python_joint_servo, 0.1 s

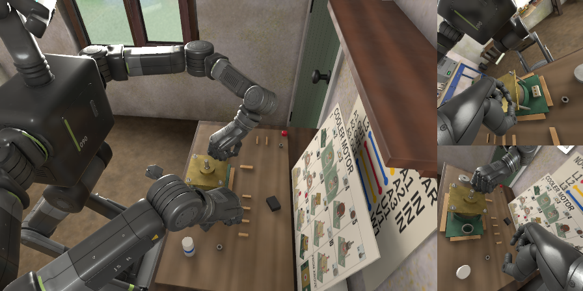R joints 98 59 -87 107 96 -60 -2, 477 -197 163, -1 -1 -100, 64 77 -1, 9, tips 18 30 106, 18 64 108, 6 43 74, -10 40 66, -21 39 60. L joints 90 20 -88 69 125 -97 -110, 455 48 105, 4 -12 -99, 94 35 -1, 3, tips 17 -34 106, 20 -57 108, 7 -45 62, -10 -42 56, -22 -41 51. Torso joints 290. Base. Camera 546 -530 744, -13 70 -70, 99 15 -3
right.servo_j([1.707, 1.037, -1.523, 1.876, 1.678, -1.044, -0.039])
right.gripper.move(0.009)
right.move_thumb(0.018, 0.030, 0.106)
right.move_index(0.018, 0.064, 0.108)
right.move_middle(0.006, 0.043, 0.074)
right.move_ring(-0.010, 0.040, 0.066)
right.move_little(-0.021, 0.039, 0.060)
left.servo_j([1.579, 0.342, -1.536, 1.212, 2.187, -1.689, -1.913])
left.gripper.move(0.003)
left.move_thumb(0.017, -0.034, 0.106)
left.move_index(0.020, -0.057, 0.108)
left.move_middle(0.007, -0.045, 0.062)
left.move_ring(-0.010, -0.042, 0.056)
left.move_little(-0.022, -0.041, 0.051)
torso.move(0.290)
base.move(0.000, 0.000, 0.000)

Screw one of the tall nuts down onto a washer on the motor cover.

right.move_index(0.017, 0.064, 0.108)
right.move_middle(0.006, 0.043, 0.073)
left.servo_j([1.579, 0.344, -1.537, 1.220, 2.181, -1.683, -1.909])
left.gripper.move(0.001)
left.move_thumb(0.018, -0.033, 0.106)
left.move_index(0.020, -0.058, 0.108)
left.move_middle(0.007, -0.044, 0.063)
left.move_ring(-0.010, -0.041, 0.056)
left.move_little(-0.021, -0.041, 0.051)
